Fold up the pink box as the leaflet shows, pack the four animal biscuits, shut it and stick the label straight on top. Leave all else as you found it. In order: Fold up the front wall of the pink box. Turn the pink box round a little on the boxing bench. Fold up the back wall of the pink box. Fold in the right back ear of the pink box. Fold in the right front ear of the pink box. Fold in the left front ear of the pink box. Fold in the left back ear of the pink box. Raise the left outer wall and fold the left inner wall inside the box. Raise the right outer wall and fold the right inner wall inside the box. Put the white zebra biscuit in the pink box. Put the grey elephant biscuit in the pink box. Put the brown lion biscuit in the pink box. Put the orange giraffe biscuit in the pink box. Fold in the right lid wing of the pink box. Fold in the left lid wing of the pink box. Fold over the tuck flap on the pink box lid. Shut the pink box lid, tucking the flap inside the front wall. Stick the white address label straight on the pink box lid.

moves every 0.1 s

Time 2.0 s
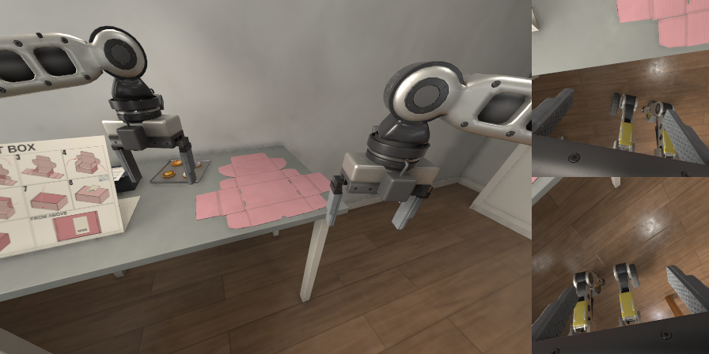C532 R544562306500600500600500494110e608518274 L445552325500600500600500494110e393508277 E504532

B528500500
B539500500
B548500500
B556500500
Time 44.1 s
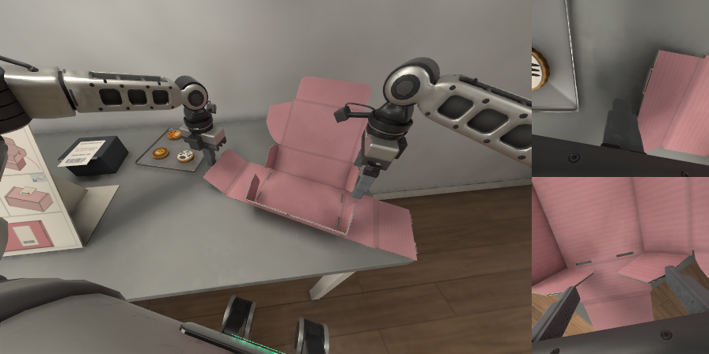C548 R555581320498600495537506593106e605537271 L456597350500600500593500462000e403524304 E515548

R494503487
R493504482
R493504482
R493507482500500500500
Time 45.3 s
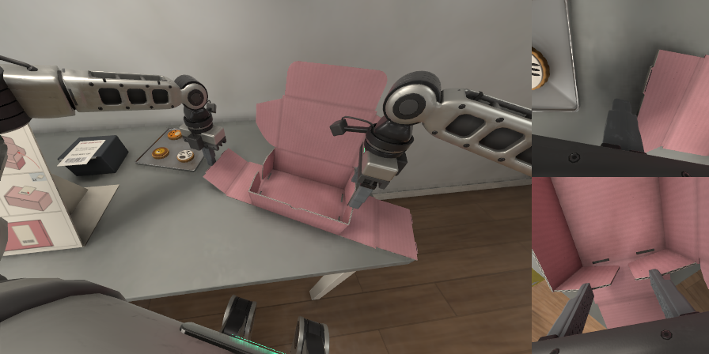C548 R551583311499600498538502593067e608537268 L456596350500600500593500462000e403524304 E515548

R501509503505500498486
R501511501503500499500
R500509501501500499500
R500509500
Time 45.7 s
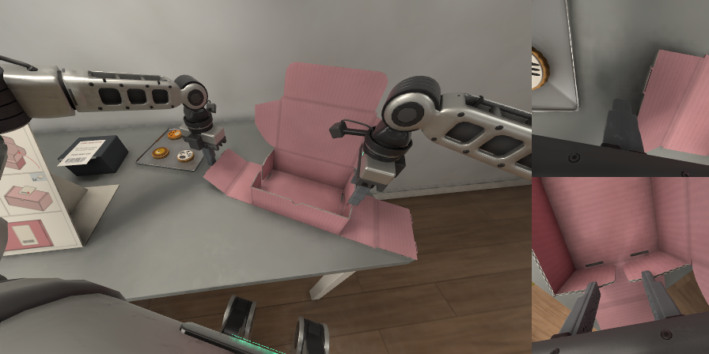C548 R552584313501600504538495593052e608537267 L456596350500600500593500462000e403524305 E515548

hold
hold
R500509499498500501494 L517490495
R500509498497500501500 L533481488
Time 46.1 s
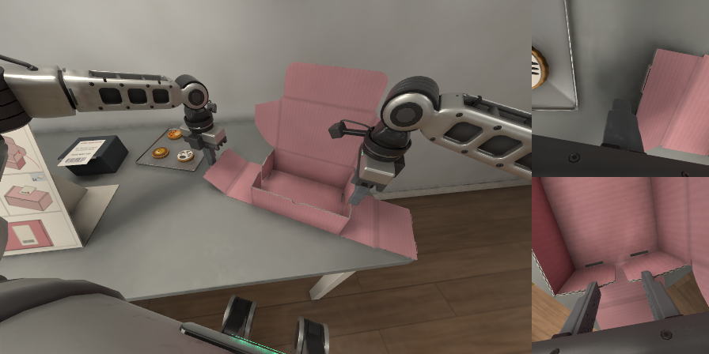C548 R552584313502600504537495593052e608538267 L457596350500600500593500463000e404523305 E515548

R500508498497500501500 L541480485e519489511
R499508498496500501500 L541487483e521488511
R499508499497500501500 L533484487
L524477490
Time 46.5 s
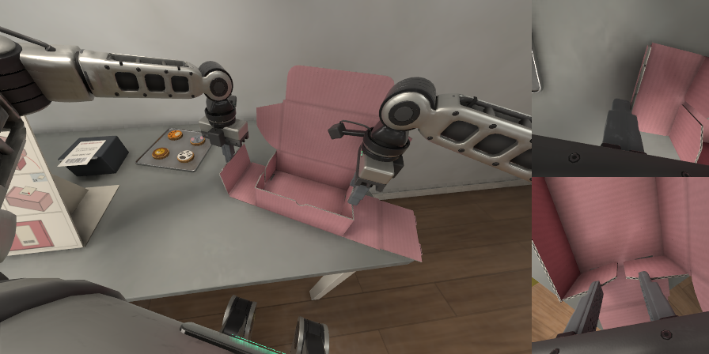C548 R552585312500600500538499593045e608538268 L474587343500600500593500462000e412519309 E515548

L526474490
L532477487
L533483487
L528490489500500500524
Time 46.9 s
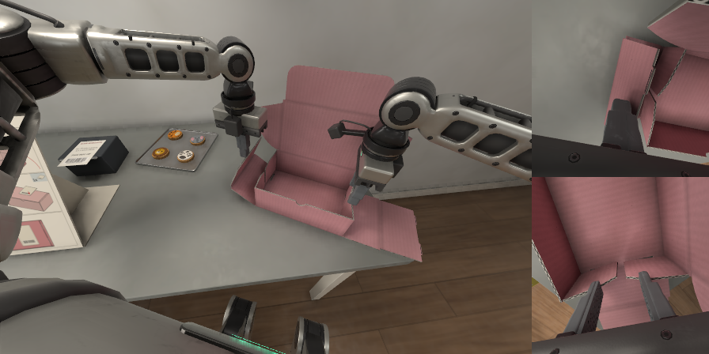C548 R551585312500600501538499593046e608538268 L487577338500600500593500462000e420514312 E515548

L523497492
L518503493500500500540
L515507495500500500532
L513510496500500499526e510500503
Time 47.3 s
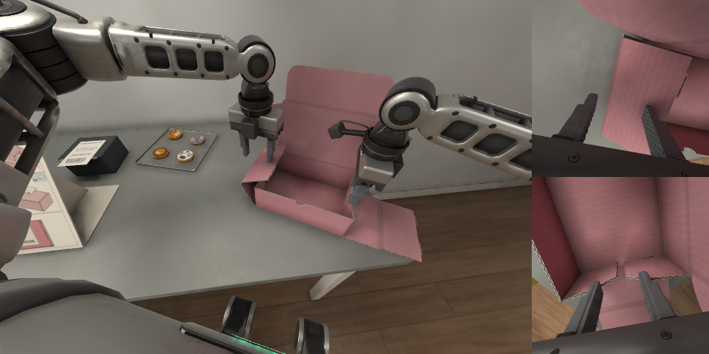C548 R551585312500600501538499593046e608538268 L495577335499600500593501463056e427514314 E515548

L513516497502500498500
L513520499505500498500
L509520501506500498500
L506517504507500497493
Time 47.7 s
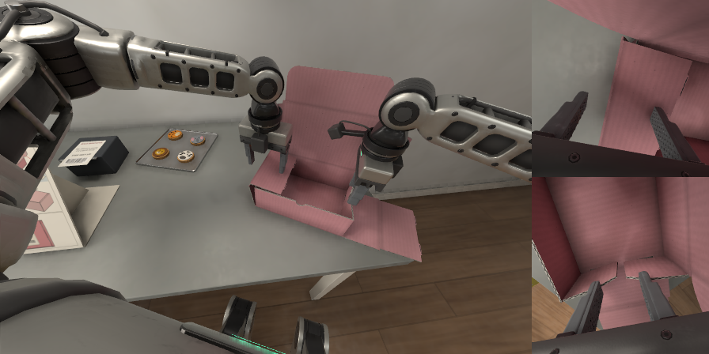C548 R551585312500600501538499593045e608538268 L500584334502600506593500462078e429516315 E515548

L505514504508500497500
L507512503508500497476
L504516505508500497500
L498522509509499497485
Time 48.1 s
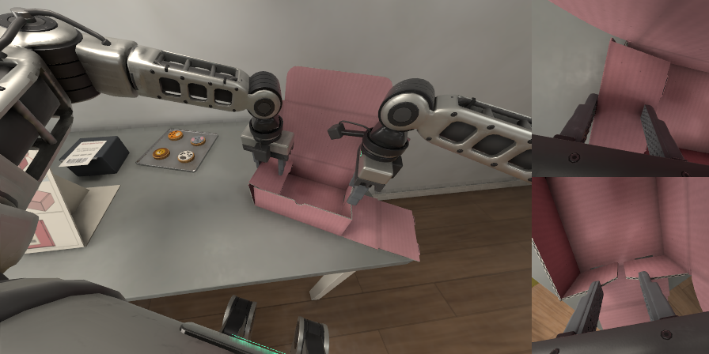C547 R552585313500600501538499593045e608538268 L502587335509598517592499462053e428517316 E515548

L497528513510499497500
L495535516511499499478
R501502503499500500500 L500502502499500501500
L501503503497500502500
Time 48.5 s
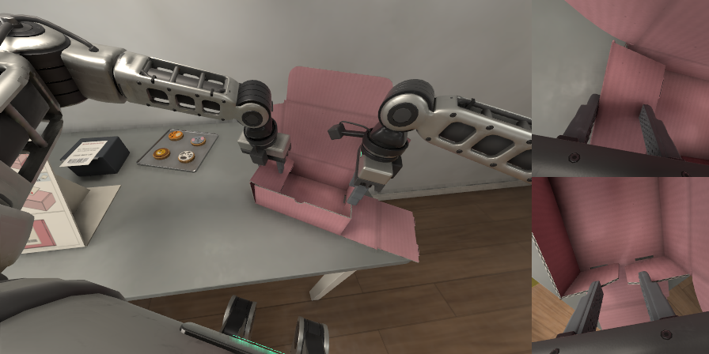C547 R552585313500600501538499593046e608538269 L503587337517595527591495460049e424518315 E515548

R500502503500500500500 L501503503498500502510
L500503502500500503503
hold
L499500501501500502500
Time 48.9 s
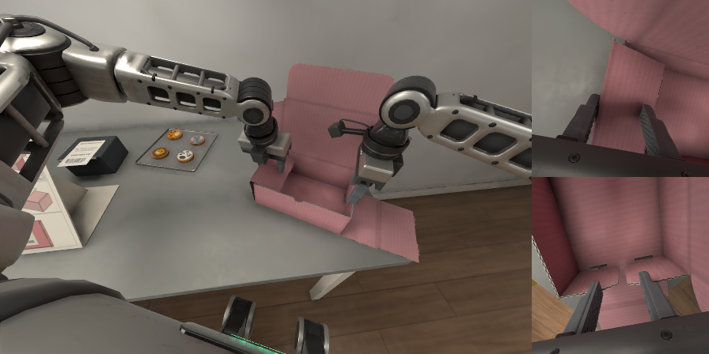C548 R551584313500600501538499593046e607538268 L503587336516596524592494460051e424518314 E515548

hold
R501504500 L500499500500500503507
R501506499 L501496500498501507500
R501508499 L504495499496501509500
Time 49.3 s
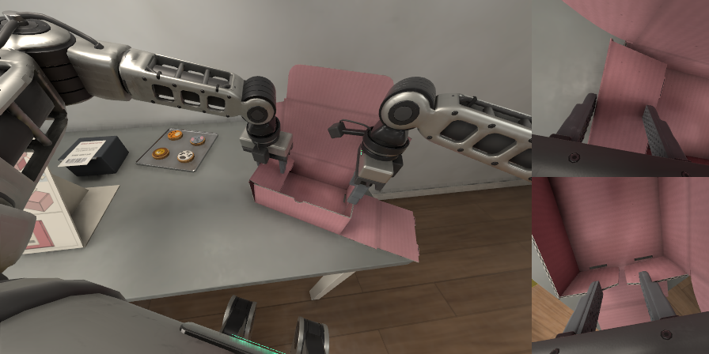C548 R552585313500600501538499593046e608538268 L503587337512597523591499460058e427517315 E515548

R501508499 L507497497496501506500
L508498497497501503500
L505500498498500501500
hold
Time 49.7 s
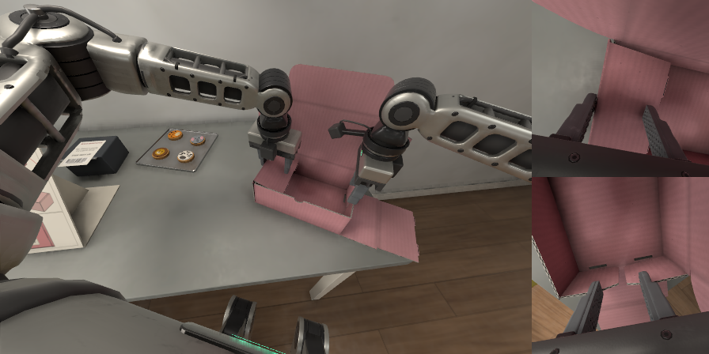C548 R552585313500600501538499593045e608538268 L506585336506598519591502459058e433516316 E515548

hold
hold
L500503502
L499506503501500500493
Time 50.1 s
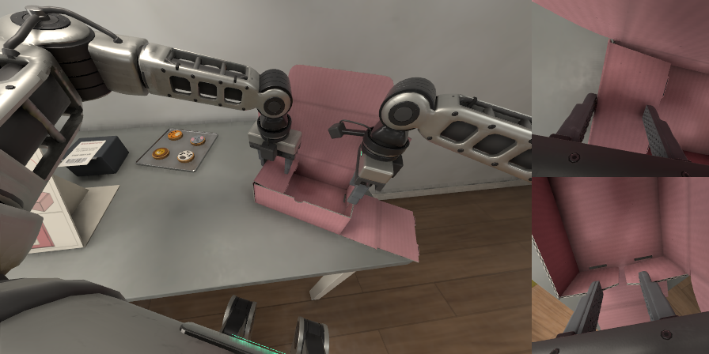C548 R552585313500600502538499593045e608538268 L506586336506598519591502459056e433517316 E515548

L498509504
L498510503501501499495
L498509505
L499510505502500499490
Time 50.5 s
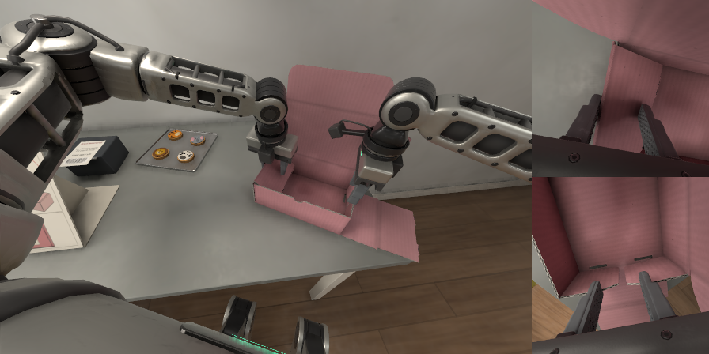C548 R552585313500600502538499593045e608538268 L505589338507598521591502459037e432519316 E515548

L499509506503499499500
L499510504503500498497e499502500
L499507503503500499500
hold
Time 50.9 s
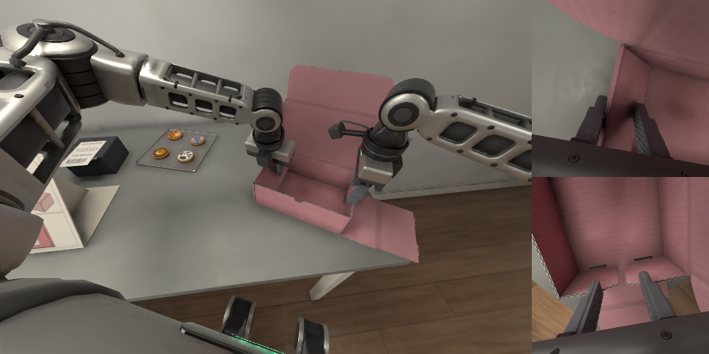C548 R552585313500600502538499593045e608538268 L504592339509596525591502459034e431519316 E515548

hold
hold
L500507505503500499500
L500513509507501497493
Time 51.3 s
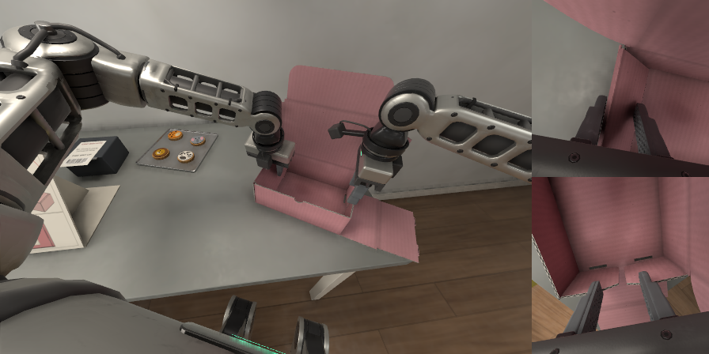C548 R552585313500600502538499593045e608538268 L504593339510596527591502459034e430520316 E515548

L499515511508501496500
L497513511508500496494
L493512510
L491513509502499501500
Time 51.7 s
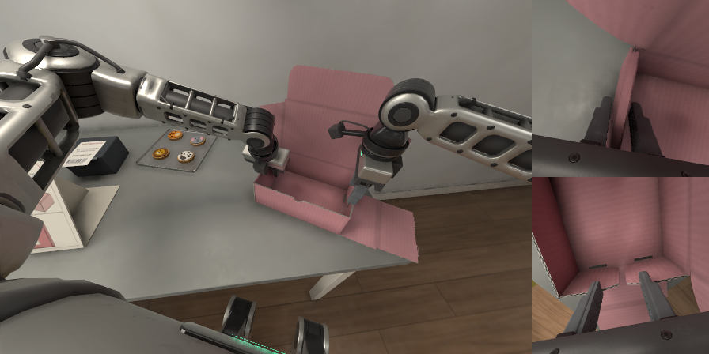C548 R552585313500600502538498593046e608538268 L503598343516592536591501458023e428523316 E515548

L491512507503499505500
L493512505504499508500
L495511503504499509500
L496510503503500508503
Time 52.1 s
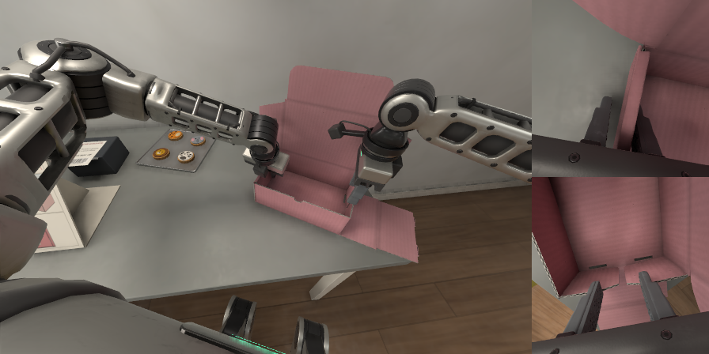C548 R552585313500600502538498592046e608538268 L502601344508591540590511458023e430524317 E515548

L499510502503500507500
L501508501
L501508501502499502500
hold
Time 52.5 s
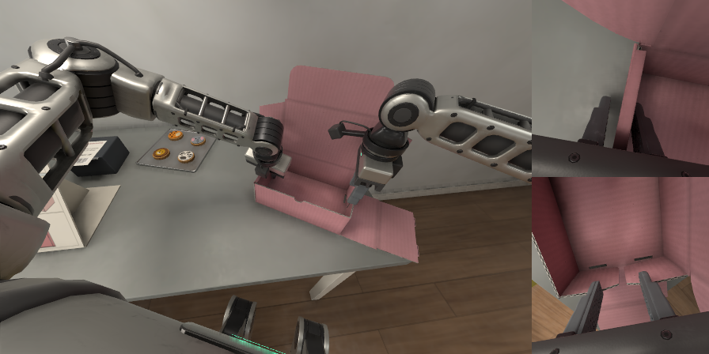C548 R552585313500600502538498592045e608538268 L502601344504591541590515458025e433524317 E515548

hold
R516497493499516501507
R533489486499532501460
R545491482500539500460
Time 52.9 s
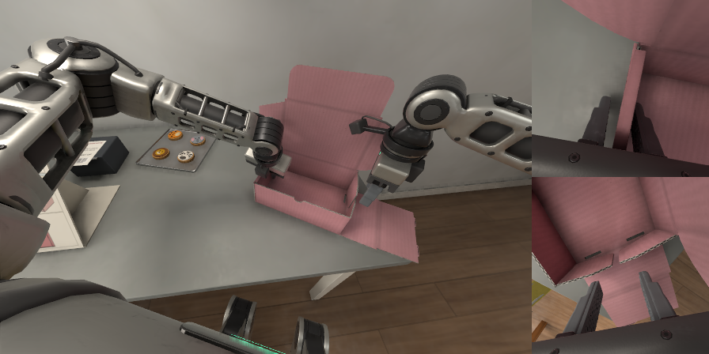C548 R561582309500600501564499577046e612538262 L502601344503591541590515458025e433524317 E515548

R548500480500540500460
R550506478500540500460
R550508478500539501500
R548512479499539501500
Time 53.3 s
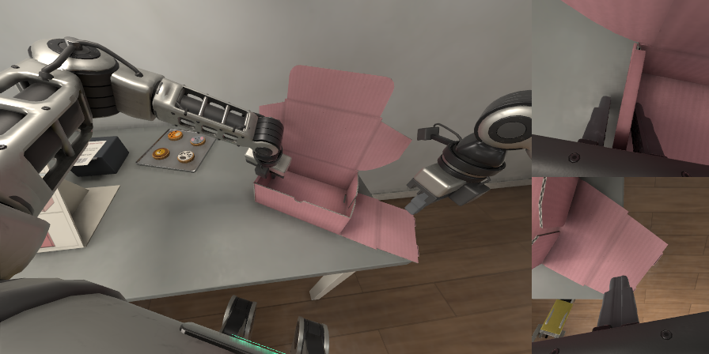C548 R582585299500600501596500528000e623537243 L502601344503591541590515458025e433524317 E515548

R544517480499539500500
R532530485499539500500e508499469
R520541490500538500500e503503482
R509539495500531500500e501508490
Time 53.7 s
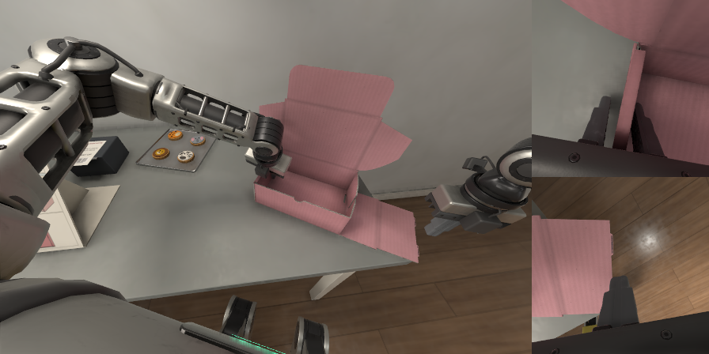C548 R594598293500600500596500472000e627538230 L502601344503591541590515458025e433524317 E515548

R502530497500522500500
R499520500500512500500
R498513502
R496507503
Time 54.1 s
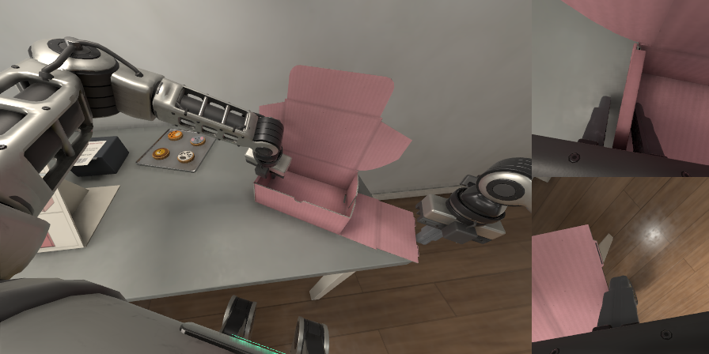C548 R594606293500600501591500458000e627541229 L502601344503591541590515458025e433524317 E515548

R496502503
R497497502
R499494501
R499493501
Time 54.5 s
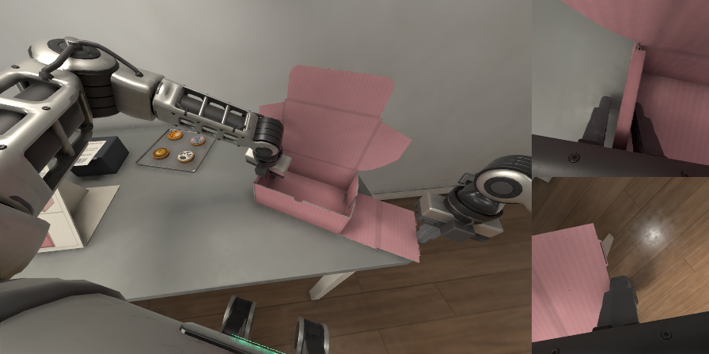C548 R593605294500600501591500458000e627541230 L502601344503591541590516458025e433524317 E515548

R498491501
R497487502
R496483502
R493479504
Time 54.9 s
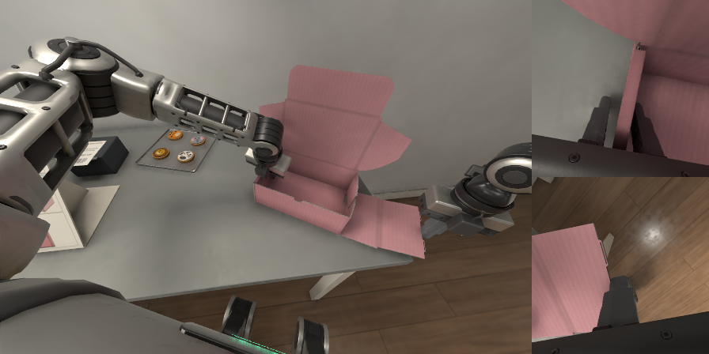C548 R592598294500600501591500458000e627540231 L502601344503591541590516458025e433524317 E515548

R488477506
R481478510
R475482513
R468491516
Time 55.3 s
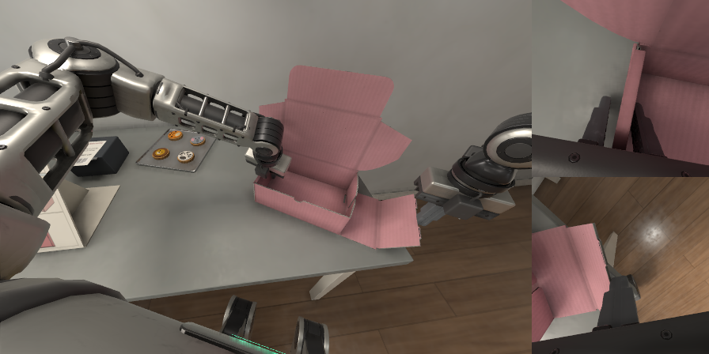C548 R584589298500600500591500458000e625539237 L502601344503591541590516458025e433524317 E515548

R463498518
R468492516
R476479512e489492526
R475474513500500500500
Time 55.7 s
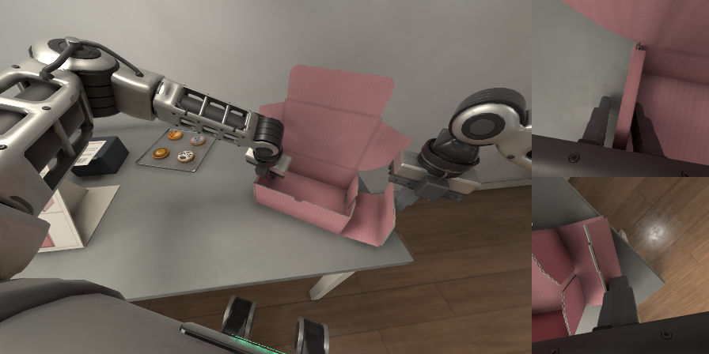C548 R573585303500600500591500458000e620538250 L502601344503591541590516458025e433524317 E515548

R470477516
R469484516
R473490514500500500524
R479497511
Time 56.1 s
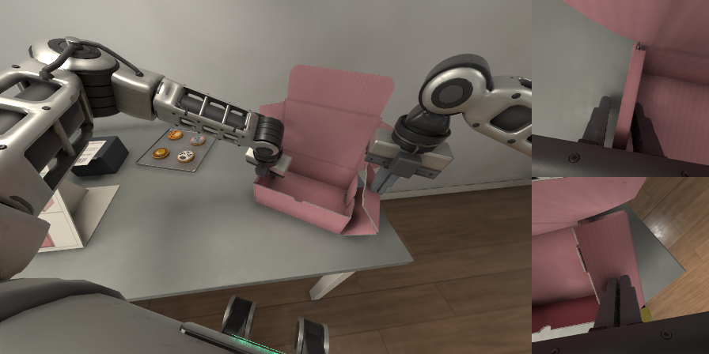C548 R559577309500600500591500458018e613536262 L502601344503591541590516458025e433524317 E515548

R483503509500500501540
R486508508500500500532
R488511507501500500535
R489516508503500499500
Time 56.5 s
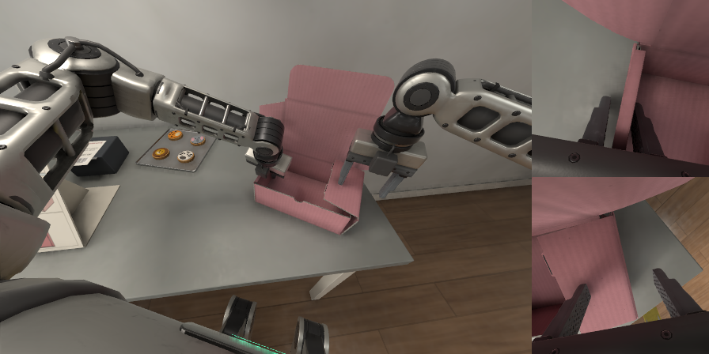C548 R554579312500600501591500458078e609537267 L502601344503591541590516458025e433524317 E515548

R489520509505500498497
R490517509507500496500
R493511508508500496487
R496509506507500497500
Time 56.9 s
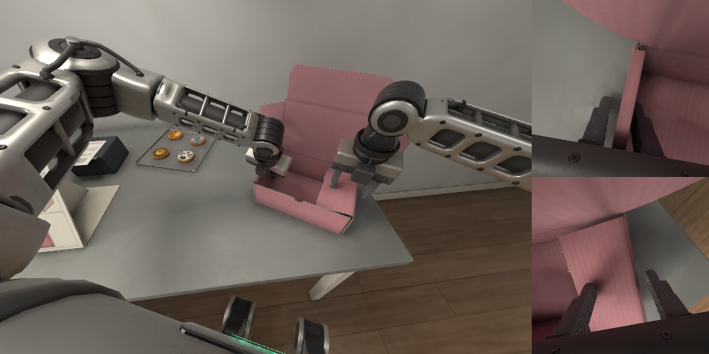C548 R549585315505599510591500458062e606540269 L502601344503591541590516459025e434524317 E515548

R498509505506500497491
R501510504506500497500
R504512504505500498494
R507514503505500498500e504502495
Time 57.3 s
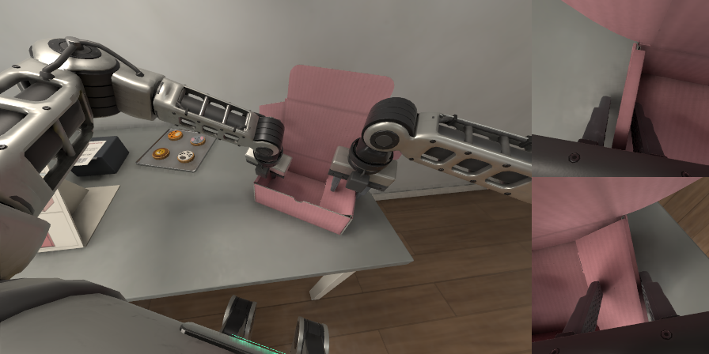C548 R550590317508598520591501458047e606542269 L502601344503591541590516459025e434524317 E515548

R508516504506500497490
R509516505507500496500
R510517506507500496490
R510515505508500496500
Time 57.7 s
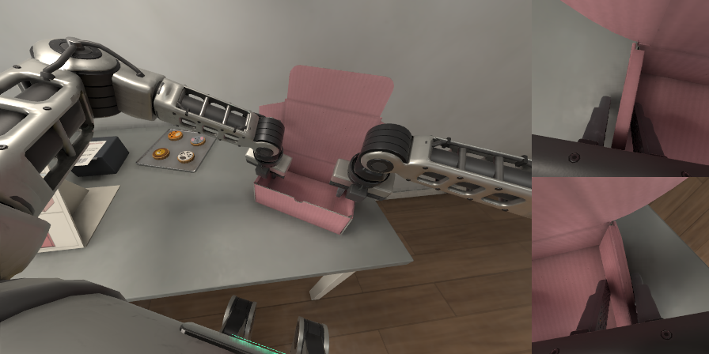C548 R553596319514594530591500458027e608544266 L502601344503591541590516459025e434524317 E515548

R509513504508500496495 L500507501
R511512501
R512512499501501498500
R510512499498501496500
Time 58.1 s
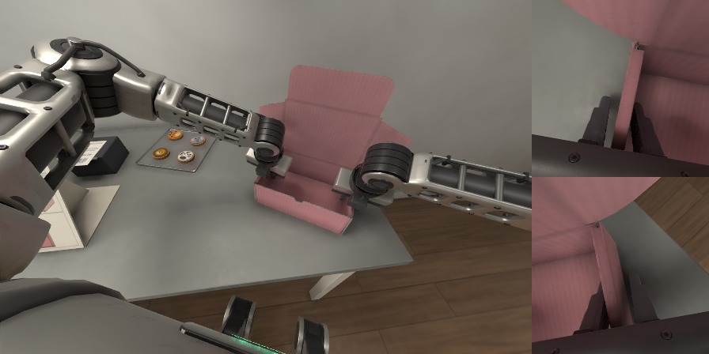C548 R556600319516592536591500459023e610546264 L502601344503591541590516459025e434524317 E515548

R508512499496501493500
R507512499495501491500
R505512499495501491503
R503511501497500493500
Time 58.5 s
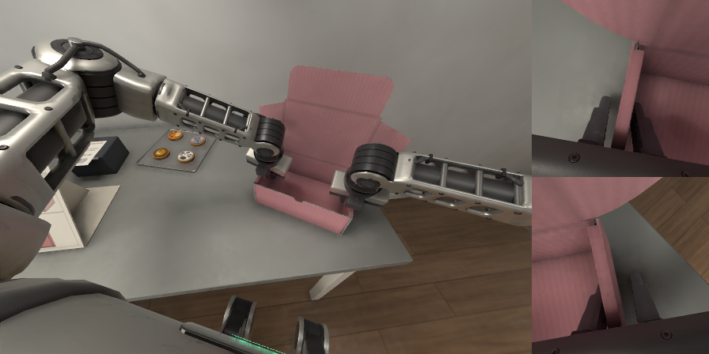C547 R557601319525592531590489459026e607546267 L502601344503591541590516459025e434524318 E515548

R501510502498500495500
hold
hold
hold
R501505502 L500503501
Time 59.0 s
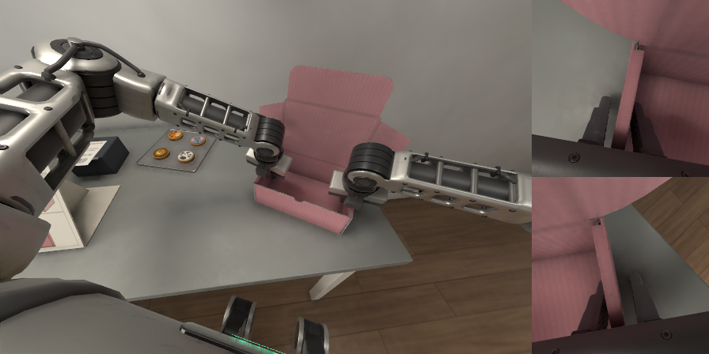C547 R557601319526592530591487460026e606546268 L502601344503591541590516459025e434524318 E515548

R501499501 L500497501e502495500
R500487501 L499484500501500500500e497486498
R500473499500501500500e501486503 L499471499499500500500
R499465497497501505500e506481499 L498465497494499499500
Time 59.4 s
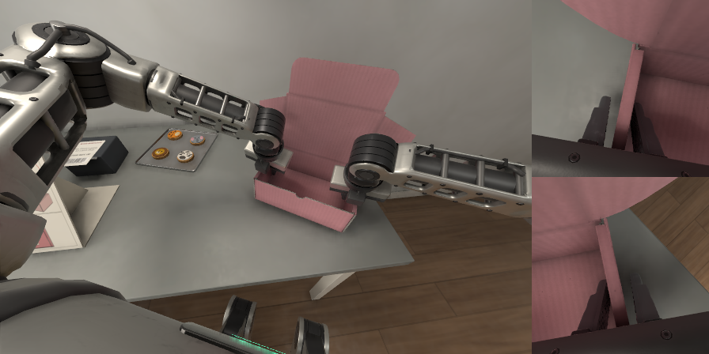C548 R557597318527592530590486459026e606543268 L501596343503591541590516459025e433519316 E515548

R499464497494501510500 L499465497488499497500
R499467497493501513500 L499467498485499496500
R499469498494501513500 L499469498486499497500
R499480498496501508500 L499480498492500498500
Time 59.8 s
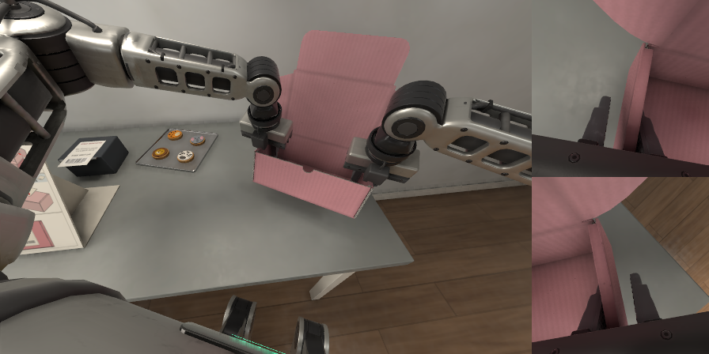C548 R556581317511597521591499459026e610537265 L501580342507597522591503458025e428514314 E515548

hold
hold
L501501500
hold
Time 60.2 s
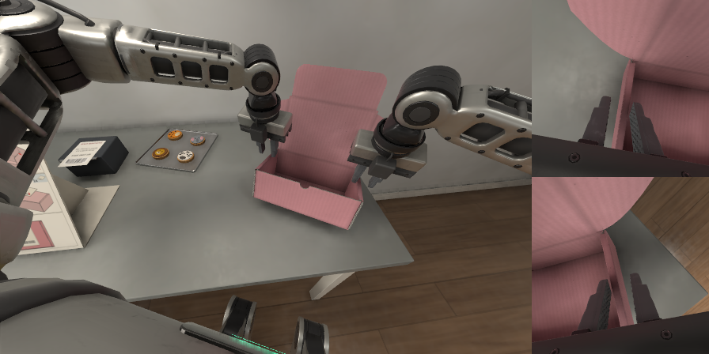C548 R556579317509598519591500458026e610536265 L501578342507598520591502458025e427513314 E515548

hold
R500501501 L500501501
hold
R500501500 L500501500
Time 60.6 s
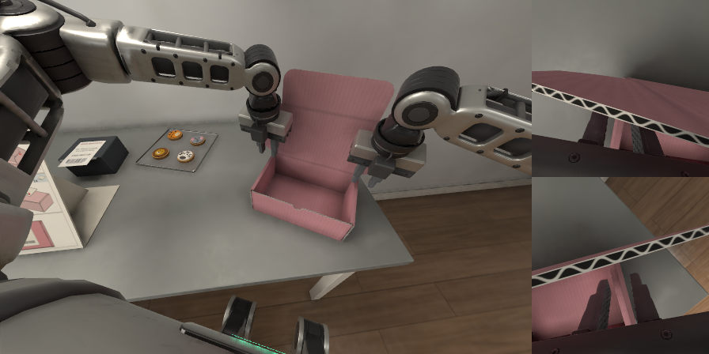C548 R556579317509598519591500458026e610536265 L501578342507598520591502458025e428513314 E515548

hold
hold
hold
R499501499500500500540 L476499506499500500540
R499501497500500500540 L453498511500498500500
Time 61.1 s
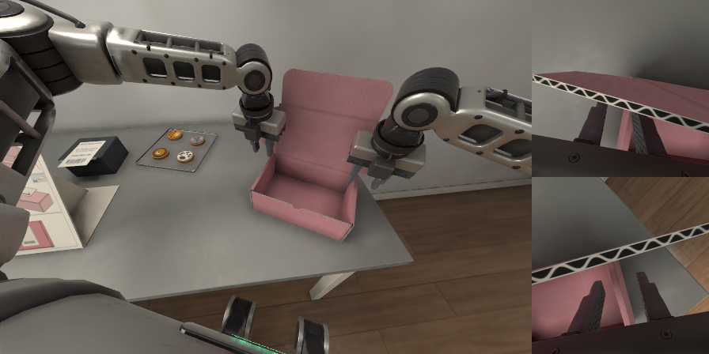C548 R556580316509598519591500458055e610536265 L494578344507598520591502458046e424514313 E515548

R498500496500500500540 L443497513501490500500e457501483
R498500496500500500518 L444497513502481501500e461498481
R499501496 L445497513503474501500e466500481
R498501496 L444499513503470500500e471503482
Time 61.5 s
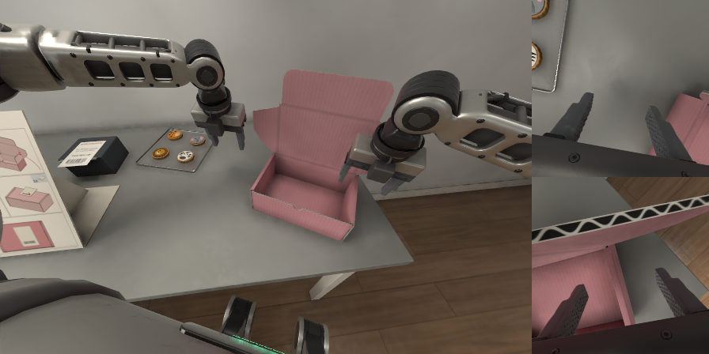C548 R556580315509598519591500458084e610536265 L470577349500597524599503487065e407514305 E515548

R498500496 L445501515504468500500e475504483
R499500496 L446504518504467501500e480505486
R499500496 L448508520504467501500e486506490
R498501496 L449513522503468501500e490507493
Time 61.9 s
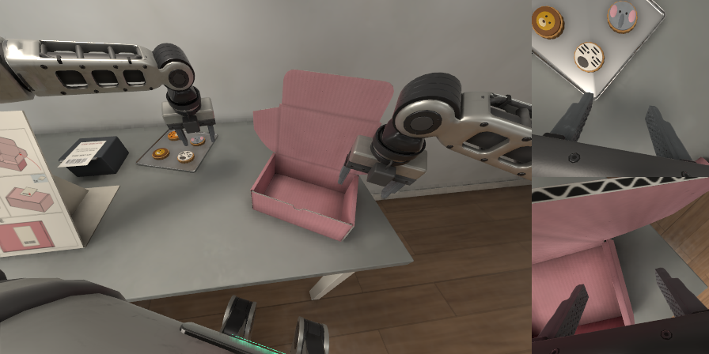C548 R555580313509598519591500458084e611537264 L447580357487595527593503536065e398517299 E515548

R498501496 L451518523503468500500e494507496
R499501497 L454521522504469500500
R499500497 L465520517504475501500
R499500496500498500500 L476517511502482501500
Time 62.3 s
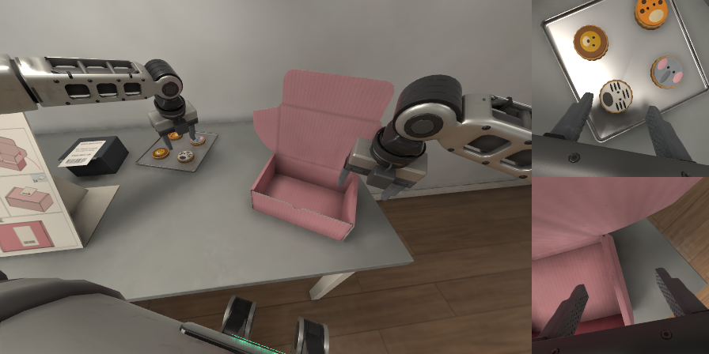C548 R554580311509598519591500459084e611537264 L430588365476594523571501570065e397520298 E515548

R498500496502487501500 L488510506501490500500
R498501496503475502500
R499501496504467502500
R499501496505464502500
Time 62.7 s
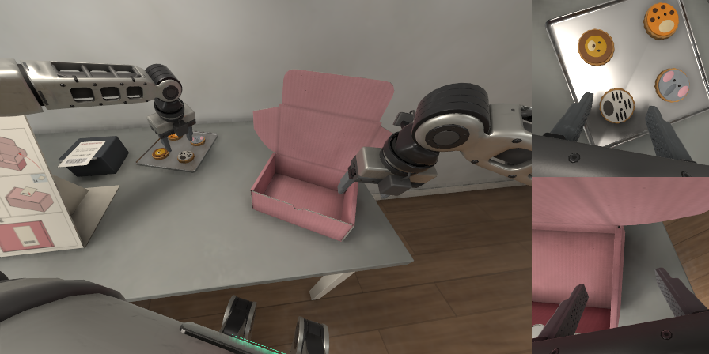C548 R554580310498597525600504496084e615538259 L427590366475594522567500574065e397521299 E515548

R498500496506464502500
R498500496506463502500e512499479
R498501496505463502500
R498501496505463502500
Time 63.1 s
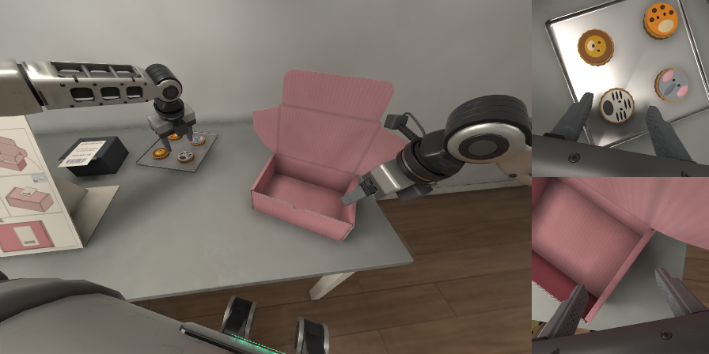C548 R553580308482594528590505542084e620538250 L428589366475594523567500574065e397521299 E515548

R498500496505463502500
R499500496505463502500
R499500497505463502500
R499501497505466502500
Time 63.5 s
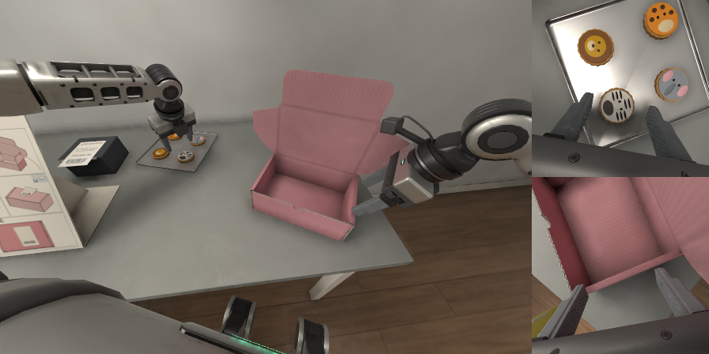C548 R552580306464591519549502587084e622539245 L428590366475594523567500574065e397521299 E515548

R499501497504479501500
R499500499502492500500
hold
R500500500
